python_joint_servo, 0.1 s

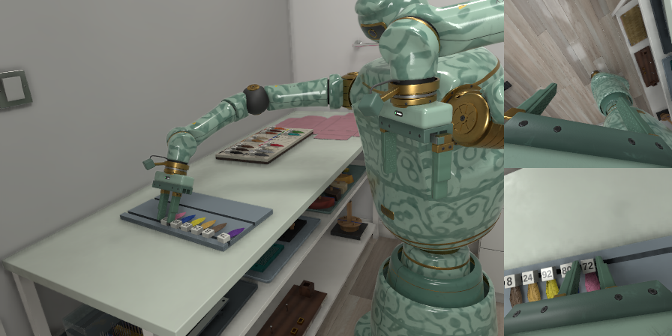R joints 107 26 -109 59 -87 54 -26, 736 -167 34, 36 32 -88, 65 -76 -1, 29. L joints 28 128 7 132 163 -98 67, 337 333 250, -4 0 -100, 1 -100 0, 110. Torso joints 194. Base. Camera 704 827 490, -21 -92 -33, -96 25 -10
right.servo_j([1.859, 0.454, -1.905, 1.031, -1.522, 0.945, -0.460])
right.gripper.move(0.029)
left.servo_j([0.493, 2.238, 0.120, 2.304, 2.847, -1.717, 1.162])
left.gripper.move(0.110)
torso.move(0.194)
base.move(0.000, 0.000, 0.000)

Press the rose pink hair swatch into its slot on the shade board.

right.servo_j([1.861, 0.456, -1.905, 1.034, -1.523, 0.946, -0.459])
right.gripper.move(0.000)
